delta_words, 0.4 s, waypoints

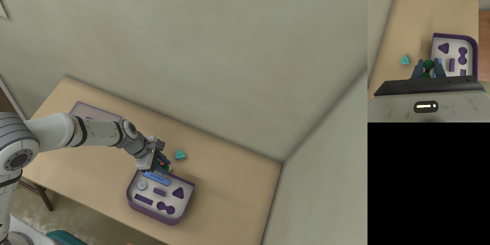R 27 1023 439, 60 79 -11, -18 0 -98, 28. Base. Camera 1140, 8 85 52, 100 -9 0

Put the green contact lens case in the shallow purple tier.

R right 19 down 3 near 98 ccw 7 close 28 B501500500
